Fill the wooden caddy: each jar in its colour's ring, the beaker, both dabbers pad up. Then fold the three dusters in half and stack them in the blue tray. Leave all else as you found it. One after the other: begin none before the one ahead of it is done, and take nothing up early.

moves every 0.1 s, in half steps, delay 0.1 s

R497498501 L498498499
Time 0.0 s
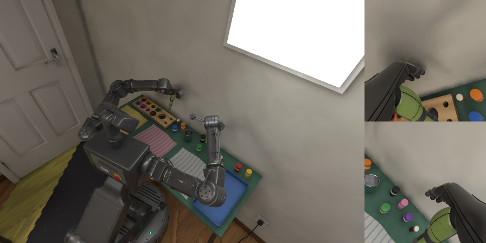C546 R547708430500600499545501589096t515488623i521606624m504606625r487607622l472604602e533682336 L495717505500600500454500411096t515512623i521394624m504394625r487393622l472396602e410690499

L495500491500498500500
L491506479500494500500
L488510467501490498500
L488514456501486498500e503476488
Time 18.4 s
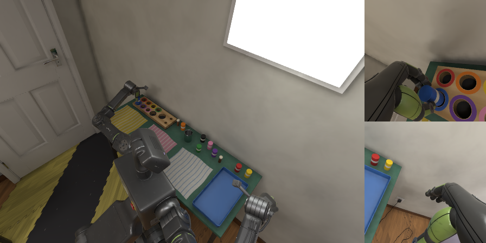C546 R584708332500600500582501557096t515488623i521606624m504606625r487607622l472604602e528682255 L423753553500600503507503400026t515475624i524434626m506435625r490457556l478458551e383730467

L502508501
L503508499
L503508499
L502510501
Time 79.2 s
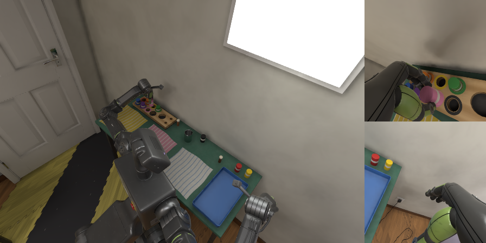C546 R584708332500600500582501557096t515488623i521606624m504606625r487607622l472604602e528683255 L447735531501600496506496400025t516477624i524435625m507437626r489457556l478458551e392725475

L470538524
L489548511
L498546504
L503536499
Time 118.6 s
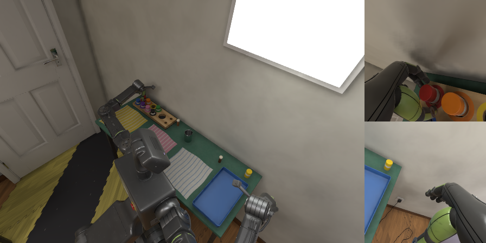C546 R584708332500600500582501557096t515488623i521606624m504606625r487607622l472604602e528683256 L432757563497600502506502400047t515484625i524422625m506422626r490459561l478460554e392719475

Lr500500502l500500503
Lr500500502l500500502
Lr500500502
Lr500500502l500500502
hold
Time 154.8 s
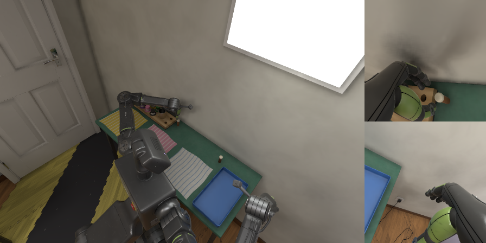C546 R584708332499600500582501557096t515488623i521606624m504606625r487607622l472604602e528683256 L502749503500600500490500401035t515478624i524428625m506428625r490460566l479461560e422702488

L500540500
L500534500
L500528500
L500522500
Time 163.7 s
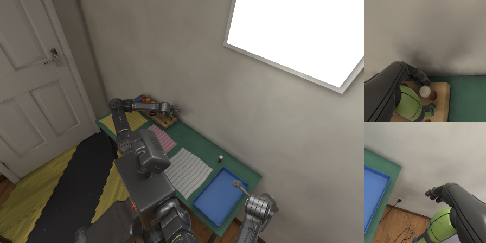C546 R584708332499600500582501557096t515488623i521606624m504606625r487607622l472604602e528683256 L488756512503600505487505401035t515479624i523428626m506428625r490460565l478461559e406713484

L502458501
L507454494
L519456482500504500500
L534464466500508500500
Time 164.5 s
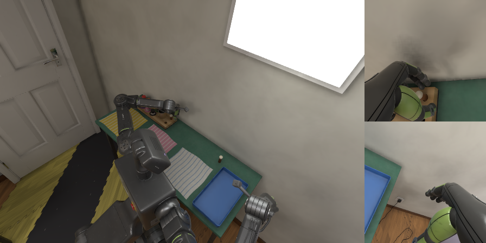C546 R584708332500600500582501557096t515488623i521606624m504606625r487607622l472604602e528683256 L502746498502600504475505403035t515479624i523428626m506428625r490460566l478461559e420704487

L570498427500516500500e574460505
L570500427498518499500
L570498427497518501500
L570500427497516501500
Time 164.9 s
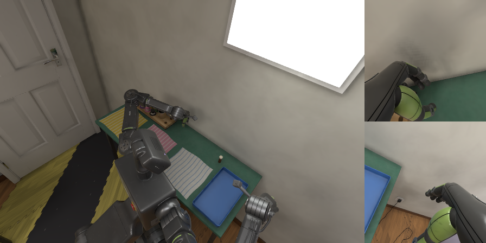C546 R584708332499600500582501557096t515488623i521606624m504606625r487607622l472604602e528683256 L518746482502600504463504407035t515479624i523428626m506428625r490460566l478461559e437696488

L570500427498516499500
L570498427500518500500
L569498429499518502500
L569500429497516501500e583480474
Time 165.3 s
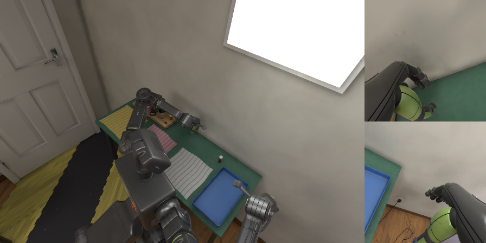C546 R585708332499600500582501557096t515488623i521606624m504606625r487607622l472604602e528683256 L533746465501600503452503413035t515479624i523428626m506428625r490460566l478461559e456692485

L569500429498516499500e580482469
L567498428498518499500
L567498428497518501500
L566498430500516500500
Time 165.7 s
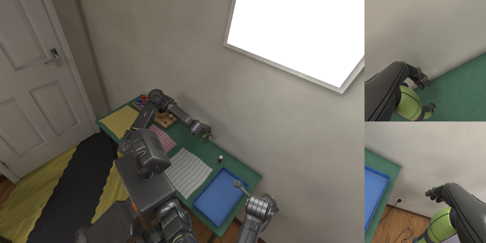C546 R585708332499600500582501557096t515488623i521606624m504606625r487607622l472604602e528683256 L550746447501600501439501420035t515479624i523428626m506428625r490460566l478461559e473689477

L562498435500516500500
L558498440498514499500
L550498447498512499500
L544500453498512499500
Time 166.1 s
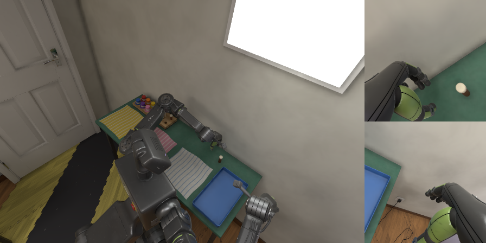C546 R585708332499600500582501557096t515488623i521606624m504606625r487607622l472604602e528683256 L562746436500600501433501426035t515479624i523428626m506428625r490460566l478461559e487689468

L536504461500510500500
L528508469500508500500
L519514480
L511516489499502497500
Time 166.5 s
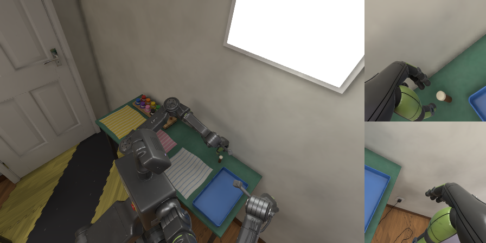C546 R585708332499600500582501557096t515488623i521606624m504606625r487607622l472604602e528683256 L568748428500600501428500430035t515479624i523428626m506428625r490460566l478461559e493691463

L503516497
L498510499
L497504501
hold
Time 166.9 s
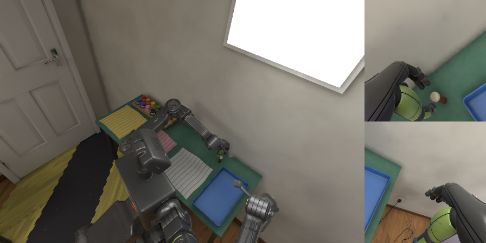C546 R585708332499600500582501557096t515488623i521606624m504606625r487607622l472604602e528683256 L569750428501600500428501431035t515479624i523428626m506428625r490460566l478461559e494692463

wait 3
L497498501
L495498502
hold
hold
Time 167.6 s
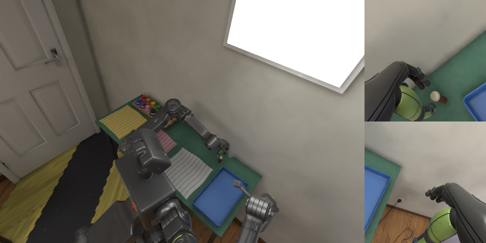C546 R585708332499600500582501557096t515488623i521606624m504606625r487607622l472604602e528683256 L569750428501600500428501431035t515479624i523428626m506428625r490460566l478461559e494692463

hold
L500508500
L500520500
L498528499
L498530499
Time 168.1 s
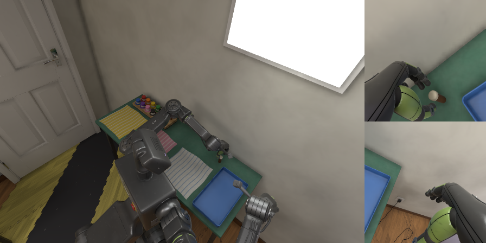C546 R585708332499600500582501557096t515488623i521606624m504606625r487607622l472604602e528683256 L569755428501600500428501431035t515479624i523428626m506428625r490460566l478461559e495694463

L497528501
L497524501
L499518502
L500512500
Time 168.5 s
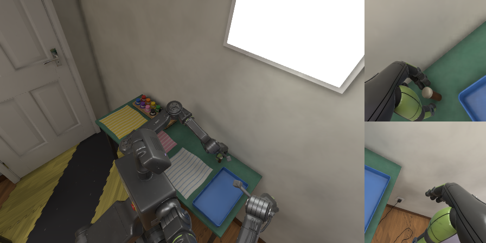C546 R585708332499600500582501557096t515488623i521606624m504606625r487607622l472604602e528683256 L569760428501600500428501431035t515479624i523428626m506428625r490460566l478461559e496697463

hold
L497500501
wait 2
Lt500495500i500506500m500505500
hold
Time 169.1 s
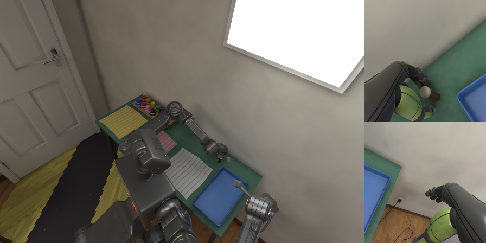C546 R585708332499600500582501557096t515488623i521606624m504606625r487607622l472604602e528683256 L569761428501600500428501431035t515478624i523429626m506428625r490460566l478461559e496697463

Li500507500m500505500
Lt500496500i500507500m500505500
Lt500496500i500507500m500505500
Lt500496500i500507499m500505500
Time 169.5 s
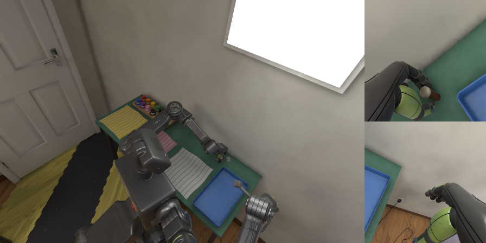C546 R585708332499600500582501557096t515488623i521606624m504606625r487607622l472604602e528683256 L569761428501600500428501431021t515473624i523438626m506435625r490460566l478461559e496697463

Lt500496500i500507499m500505500
Lt500501500i500503500m500505500
Li500501500m500505500
Lm500505500
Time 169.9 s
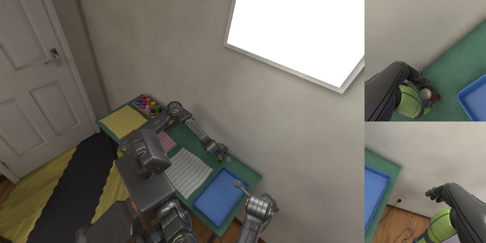C546 R585708332499600500582501557096t515488623i521606624m504606625r487607622l472604602e528683256 L569761428501600500428501431015t515472625i524442626m506441625r490460566l478461559e496697463

Lm500505500
Lm500505500
Lt500496499i500503499m500501499
Lt501491498i499505498m500501498r500500498l501500499
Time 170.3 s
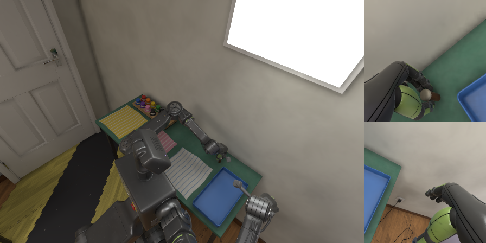C546 R585708332499600500582501557096t515488623i521606624m504606625r487607622l472604602e528683256 L569761428501600500428501431013t515473624i524442626m506447626r490460566l478461559e496697463

Lt501492499i499504499r500500497l501500497
Li499504499m500502499
Li499505499r500500497
Li499506498r500500497l500500498
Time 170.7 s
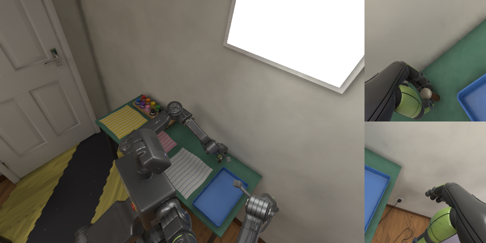C546 R585708332499600500582501557096t515488623i521606624m504606625r487607622l472604602e528683256 L569761428501600500428501431010t515470624i524442626m506447624r490460563l479460557e496697463

Ll500500498
hold
Lm500501500r500499498l500499498
Lt501493498
L499488502r500499498l500499498
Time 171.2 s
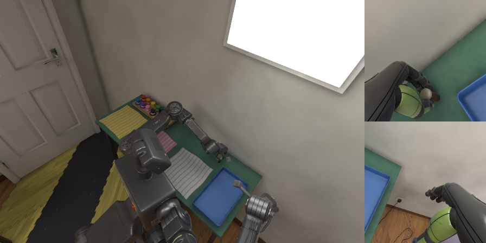C546 R585708332499600500582501557096t515488623i521606624m504606625r487607622l472604602e528683256 L569761428501600500428501431010t515470625i524443626m506447625r490460560l478460554e496697463

L497476501r500499498
L497462501
L497454501i499506498r500499499
L490448509t501493498
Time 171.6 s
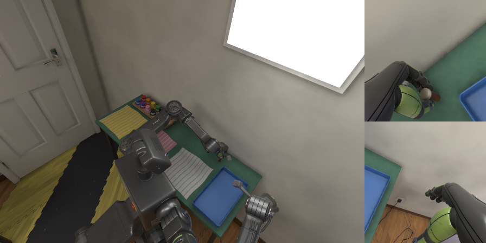C546 R585708332499600500582501557096t515488623i521606624m504606625r487607622l472604602e528683256 L569755428501600500428501431010t515470624i524443626m506447625r490459558l478459553e494693463

L476450520499498502500r499499499l500499499
L456466538497496501500
L439488552498494499500
L429498561498492499500e432492547
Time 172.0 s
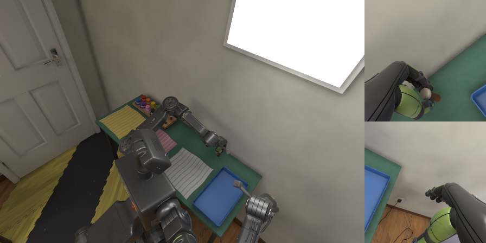C546 R585708332499600500582501557096t515488623i521606624m504606625r487607622l472604602e528683256 L562747434500600499430500429010t514470624i524443626m506447625r490458557l478458552e485690470

L426498562497492501500
L426498562499492502500t502492498i498507498m500502499r500499499
L426500562499492502500
L426500562497492501500
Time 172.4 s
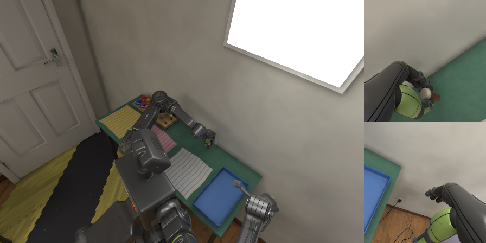C546 R585708332499600500582501557096t515488623i521606624m504606625r487607622l472604602e528683256 L546747447501600499434499425010t515470624i524443626m506447625r490457556l478458552e468690480

L425498564497492501500
L425498564499492502500
L425500564499492502500
L426500562497492501500e403522518
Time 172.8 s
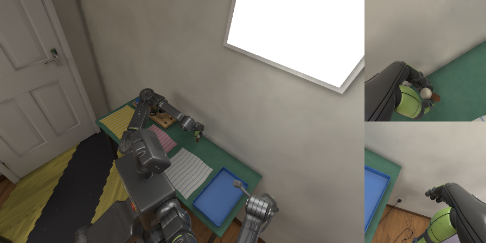C546 R585708332499600500582501557096t515488623i521606624m504606625r487607622l472604602e528683256 L530747461500600497439498421010t515470624i524443626m506447625r490457556l478458551e448695487

L426500562497492501500e402522511
L425498564497492501500
L425500564499492502500
L426500562499492502500
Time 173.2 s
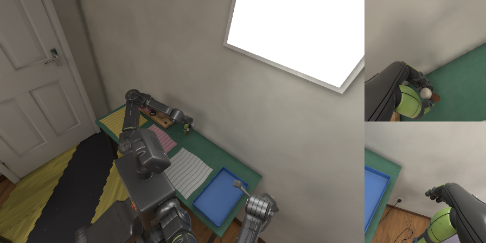C546 R584708332499600500582501557096t515488623i521606624m504606625r487607622l472604602e528683255 L513747474501600495444496418010t515470624i524443626m506447625r490457556l478458551e426701488

L428498563498490499500
L428498563498490499500
L429500561499492502500
L432500558499494502500
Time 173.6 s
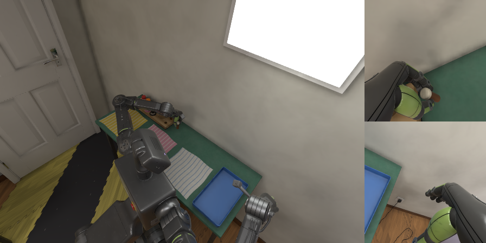C546 R584708332499600500582501557096t515488623i521606624m504606625r487607622l472604602e528683255 L497747488501600494449495414010t515470624i524443626m506447625r490457556l478458551e407711484

L438500554499494502500
L447500547499494502500
L455502540497494501500t502492498i498508497m500501500l500500499
L464506533498494499500
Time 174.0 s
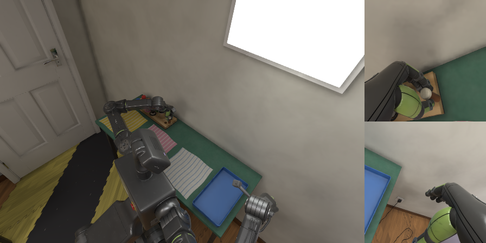C546 R584708332499600500582501557096t515488623i521606624m504606625r487607622l472604602e528683255 L483747500501600493454494412010t515470624i524443626m506447625r490457556l478458551e397718479

L475512524500496500500
L486516512
L498516504
hold
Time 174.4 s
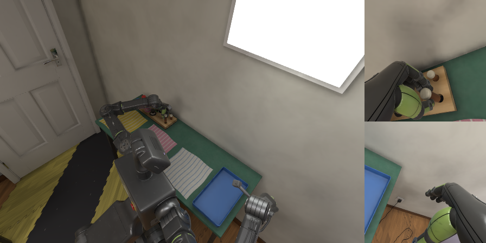C546 R584708332500600500582501557096t515488623i521606624m504606625r487607622l472604602e528683256 L479750503501600492455494411010t515470624i524443626m506447625r490457556l478458551e393720477

L502502501
hold
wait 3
L504500500
hold
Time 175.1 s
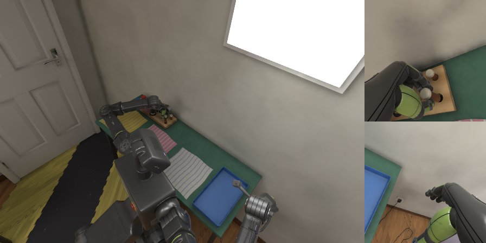C546 R584708332500600500582501557096t515488623i521606624m504606625r487607622l472604602e528683256 L479750503501600493455494411010t515470624i524443626m506447625r490457556l478458551e394720477

hold
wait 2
L502500501502500501500
L503500499504500500500
L503502499504500500500
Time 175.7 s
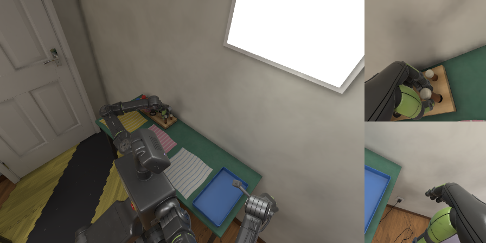C546 R584708332500600500582501557096t515488623i521606624m504606625r487607622l472604602e528683256 L480751503501600494455495411010t515470624i524443626m506447625r490457556l478458551e394720477

L502502501504500500500
hold
L500500500504500500500
L501500498
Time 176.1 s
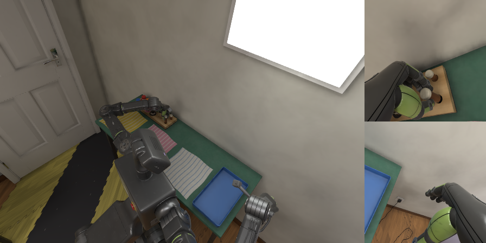C546 R584708332500600500582501557096t515488623i521606624m504606625r487607622l472604602e528683256 L480751503501600497455498411010t515470624i524443626m506447625r490457556l478458551e393720476

L503502499504500502500
L502506501
L502508501502500501500
L502510501
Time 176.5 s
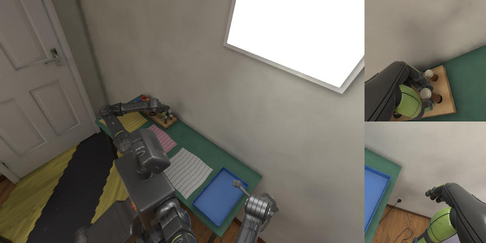C546 R584708332500600500582501557096t515488623i521606624m504606625r487607622l472604602e528683256 L480752503501600499455500411010t515470624i524443626m506447625r490457556l478458551e393720476

L502510501
L500510500
L502510501
L502510501e499508497
